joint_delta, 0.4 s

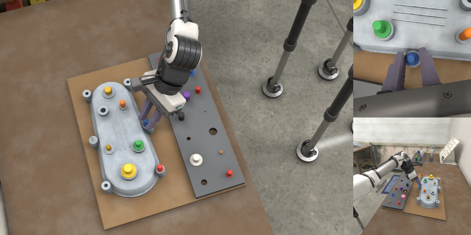R joints 39 89 -85 112 65 -77 -123, 794 167 67, 50 16 -85, 30 -95 -1, 22. Torso joints 569. Base. Camera 885 650 1134, -14 -39 -91, -93 36 -1

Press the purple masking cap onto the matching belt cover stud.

R522528525540534482515500 T498 B500500500
